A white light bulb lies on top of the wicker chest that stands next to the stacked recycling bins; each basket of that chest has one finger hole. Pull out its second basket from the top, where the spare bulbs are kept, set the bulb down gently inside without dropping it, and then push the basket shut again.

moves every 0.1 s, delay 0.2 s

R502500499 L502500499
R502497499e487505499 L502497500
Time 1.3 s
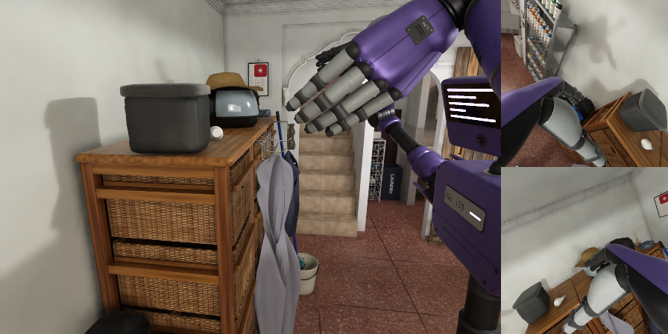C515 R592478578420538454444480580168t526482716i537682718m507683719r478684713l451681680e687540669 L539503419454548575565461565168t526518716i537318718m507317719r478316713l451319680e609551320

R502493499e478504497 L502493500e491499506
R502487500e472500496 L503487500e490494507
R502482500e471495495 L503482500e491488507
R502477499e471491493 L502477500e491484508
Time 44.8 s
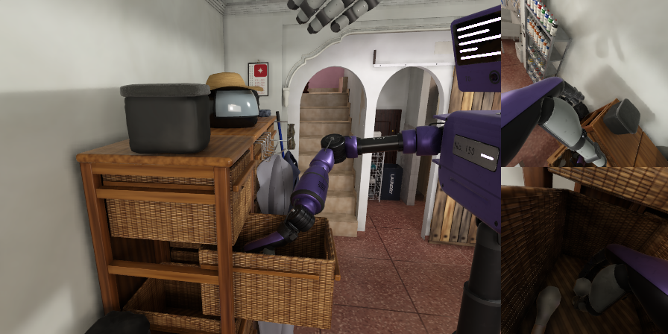C515 R499695510484594470406495535057t526540718i542622720m511623719r482575598l461573589e607575612 L539455418454548575565461565168t526518716i537318718m507317719r478316713l451319680e606505322

Rr500497511l502497510
Rr500497509l501498505
Rr500501506l500500503
Rr500500504l501500503
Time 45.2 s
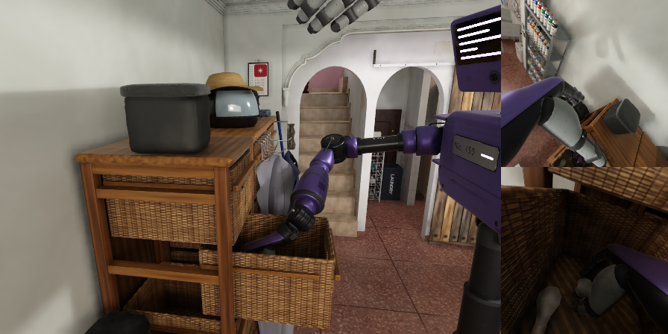C515 R499695510484594470406495535075t526531718i542632720m511633719r482573606l462570596e607575612 L540455418454548575565461565168t526519716i537318718m507317719r478316713l451319680e606505322

R502495500l501500503
R504486501r500499502l501500503
R505477501r500499502l501500503e498490498
R507473500e498486498
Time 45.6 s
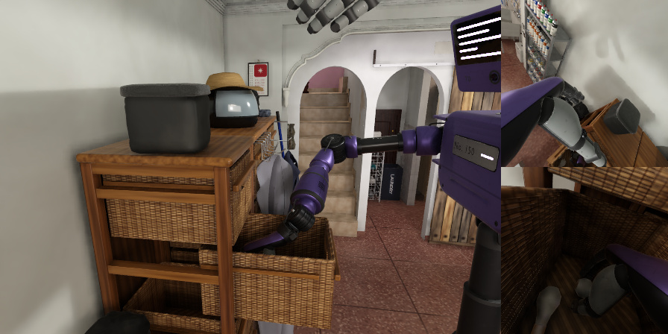C515 R499694510484594470406495535076t526531718i542633720m511633719r482572614l462569601e608574612 L539455418454548575565461565168t526518716i537318718m507317719r478316713l451319680e606505322

R510469498l501499502e499484500
R516463496e499480501
R520457496e500476503
R523453496e501473504 Le493504506
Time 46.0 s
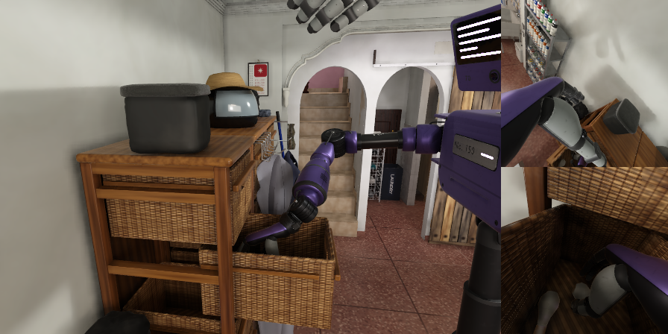C515 R502683510483594470407494535076t526531718i542633720m511633719r483571616l463569604e608567616 L539455419454548575565461565168t526519716i537318718m507317719r478316713l451319680e606505322

R523451495e502471503
R524451495e503472504
R524452494e503473502
R522451494e504471502
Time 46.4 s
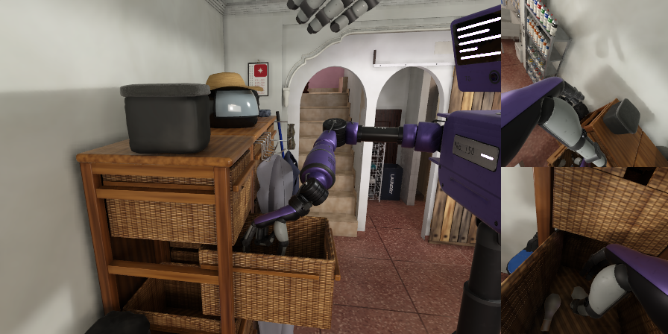C515 R510663508481593470407493536076t526531718i542633720m511633719r483571616l463569604e610554621 L540455419454548575565461565168t526519716i537318718m507317719r478316713l451319680e606505322

R525454493501498497500e504472500
R528455488502496499500e504475500
R533461481503494502500e502480496
R538470474503492504500e499485490
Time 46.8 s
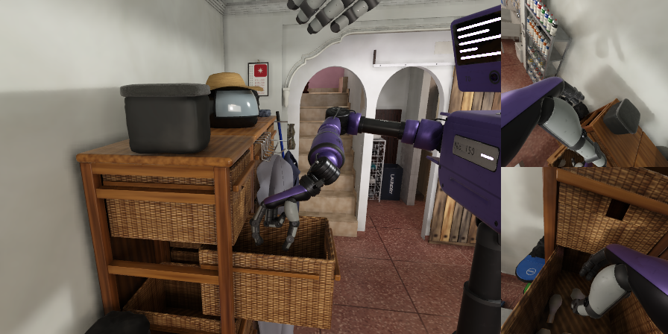C515 R520642506482594470407494535076t526531718i542633720m511633719r483571616l463569604e613540624 L539455418454548575565461565168t526519716i537318718m507317719r478316713l451319680e607505322

R542476468503491505500e497489488
R543478466504490506500e496490487
R544481466504489507500e496490487
R545483467503489507500e496492486
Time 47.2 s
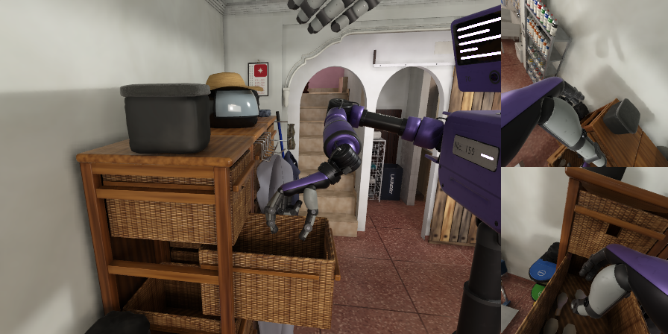C515 R535627496477593471405485526076t526531718i542633720m511633719r483571616l463569604e615531622 L540455418454548575565461565168t526519716i537318718m507317719r478316713l451319680e606505322

R547488467503489507500e494497484
R548495467504489507500e492501481
R549502466504489508500e490504478
R549509467504488508500e489510475
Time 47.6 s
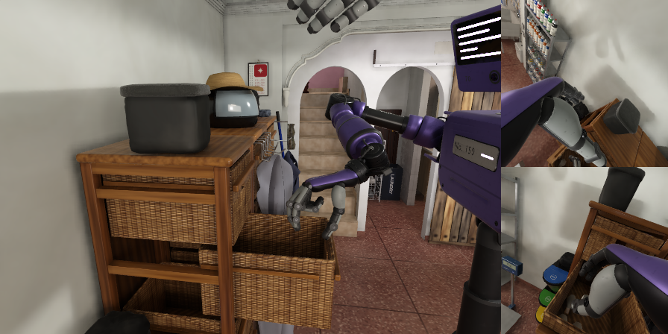C515 R553619483469591472405470510076t526531718i542633720m511633719r483571616l463569604e613525614 L540455419454548575565461565168t526519716i537318718m507317719r478316713l451319680e606505322

R549515470504489509500e487514472
R549522473504490509500e486518468
R547530478505490508500e488522465
R542538487506492508500e489527466
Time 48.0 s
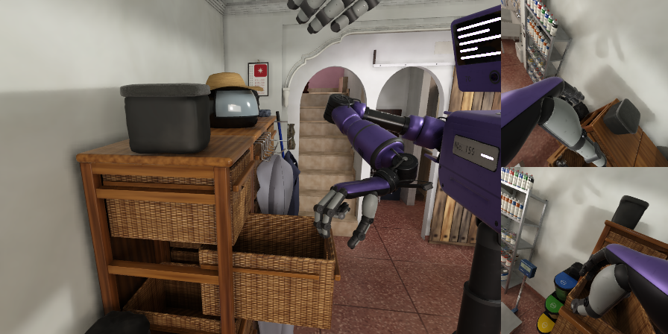C515 R572621470459587472411456493076t526531718i542633720m511633719r483571616l463569604e607526599 L539455418454548575565461565168t526519716i537318718m507317719r478316713l451319680e606505322

R534543498506495507500e491530471
R523544510505499505500e493534485
R515541519505502504500e494548507
R513538523505504503500e496554517
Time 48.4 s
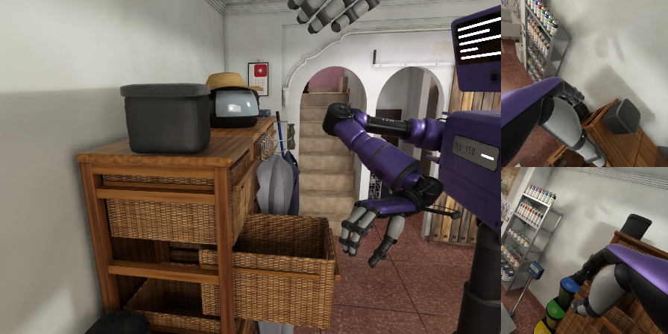C515 R589635465449582473420444481076t526531718i542633720m511633719r483571616l463569604e601538579 L540455418454548575565461565168t526519716i537318718m507317719r478316713l451319680e606505322

R514535524505506502500e500557517
R514531521505506502500e502550516
R512526517504505502500e505545518
R509518511503504502500e505534518
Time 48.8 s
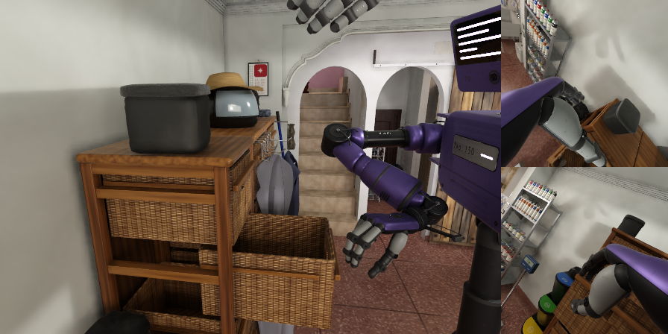C515 R594651475442579480423439481076t526531718i542633720m511633719r483571616l463569604e599562577 L539455419454548575565461565168t526519716i537318718m507317719r478316713l451319680e606505322

R505510506
hold
hold
hold
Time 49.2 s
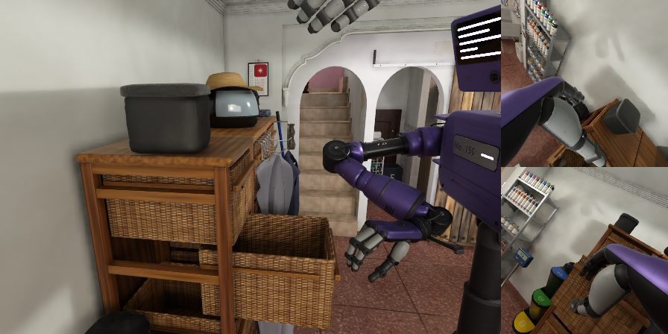C515 R597658480439578486424437483076t526531718i542633720m511633719r483571616l463569604e601578579 L540455419454548575565461565168t526519716i537318718m507317719r478316713l451319680e606505322

hold
R494499501e503500527
R485499502e505504540
R481500503e508508545
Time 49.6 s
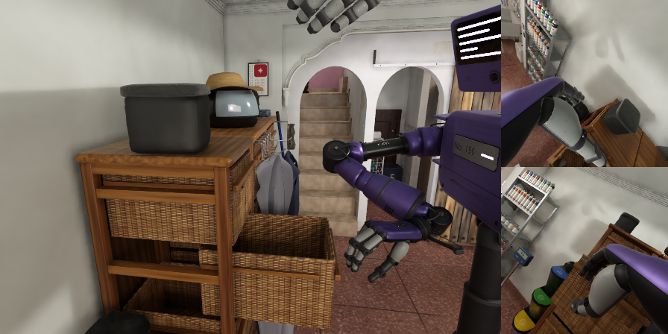C515 R597659480439578487424438483076t526531718i542633720m511633719r483571616l463569604e601577579 L539455418454548575565461565168t526519716i537318718m507317719r478316713l451319680e606505322

R481500504e510511547
R478499504e513514549
R473499505e517519553
R463500507m499504502e522523558
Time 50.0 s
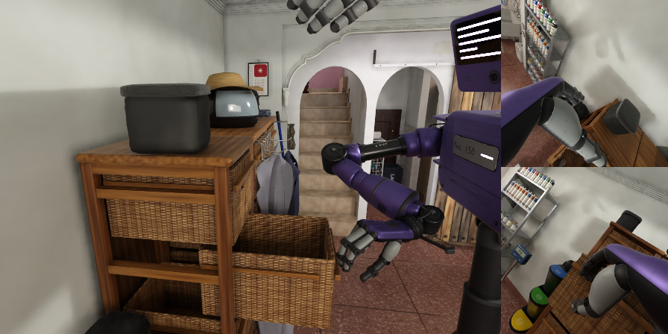C515 R589659482440579488423439482075t526531718i542633720m511631718r483571616l463569604e603583591 L539455419454548575565461565168t526518716i537318718m507317719r478316713l451319680e606505322

R455501509m499506502e522517555
R451501510e515498544
R452500509m500505501e509486534
R453499509m500504501e507484527
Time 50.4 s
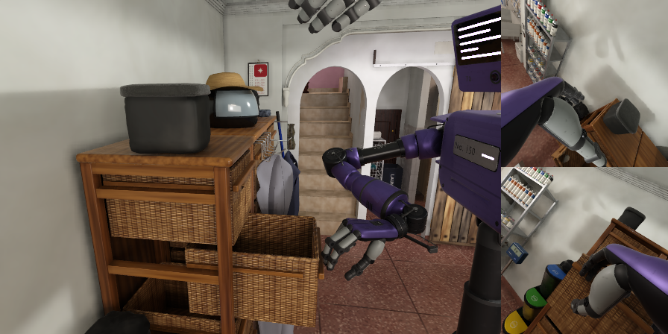C515 R574659484440579489423439482075t526531718i542633720m511631719r483571616l463569604e610592608 L540455418454548575565461565168t526519716i537318718m507317719r478316713l451319680e606505322

R453498508m500505501e506485522
R453498509e505486518
R453499509e504489514
R453499509e503490512
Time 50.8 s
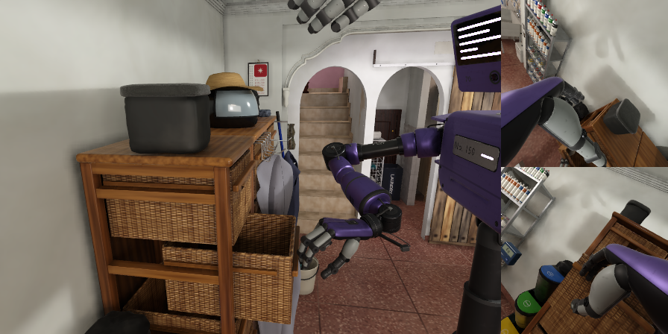C515 R554659488440579488423439482075t526531718i542633720m511632719r483571616l463569604e611585617 L540455418454548575565461565168t526519716i537318718m507317719r478316713l451319680e606505322

R452498509m500505501e502491508
R454498509e501492505
R457498508e500494502
R466498506m501505501
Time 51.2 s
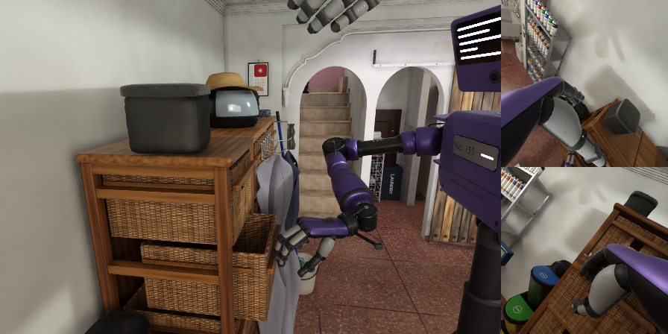C515 R533659491440579488423439483076t526531718i542633720m511633719r483571616l463569604e612580620 L539455419454548575565461565168t526519716i537318718m507317719r478316713l451319680e606505322

R475498505
R482498504m501504501
R485498503e499502497
R488498502m500504501
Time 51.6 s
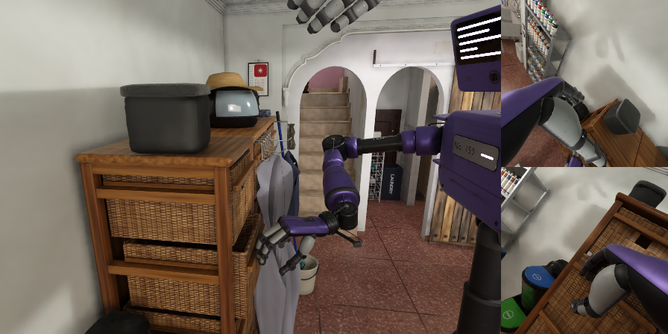C515 R518659494440579487423439482077t526531718i542633720m511634719r483571616l463569604e612577621 L539455418454548575565461565168t526518716i537318718m507317719r478316713l451319680e606505322

R492498501
R494499501m499504501
R495499501
R496499501
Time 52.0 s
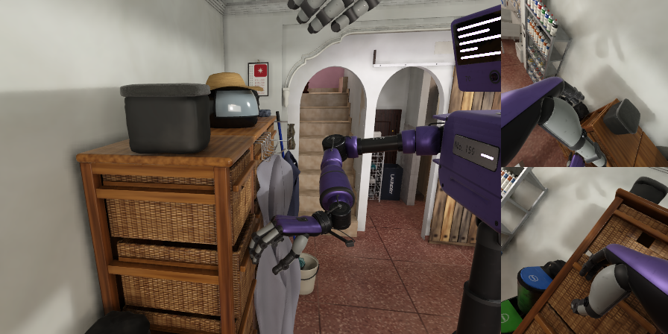C515 R512659495440579487423438483076t526531718i542633720m512633719r483571616l463569604e612577621 L539455418454548575565461565168t526519716i537318718m507317719r478316713l451319680e606505322

R497498500
R498498500
R498499501m500503501
R498499501
